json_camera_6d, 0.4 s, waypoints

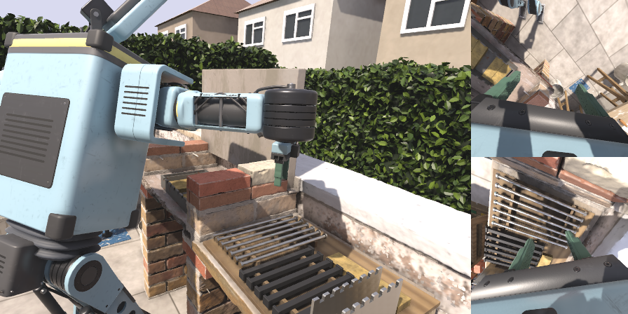R 142 67 890, -5 96 28, 41 -24 88, 63. L -568 -240 1198, -5 97 26, -91 -15 38, 110. Base. Camera 506, 5 -96 -26
{"right": {"position": [0.142, 0.067, 0.890], "rotation": [-0.910, -0.161, 0.381, 0.410, -0.238, 0.880], "gripper": 0.063}, "left": {"position": [-0.568, -0.240, 1.198], "rotation": [-0.408, 0.217, -0.887, -0.912, -0.146, 0.384], "gripper": 0.110}, "base": [0.000, 0.000, 0.000]}

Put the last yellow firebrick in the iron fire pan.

{"right": {"position": [0.230, 0.153, 0.814], "rotation": [-0.768, -0.212, 0.605, 0.639, -0.181, 0.748], "gripper": 0.063}, "left": {"position": [-0.568, -0.241, 1.198], "rotation": [-0.408, 0.218, -0.886, -0.912, -0.147, 0.384], "gripper": 0.110}, "base": [0.000, 0.000, 0.000]}
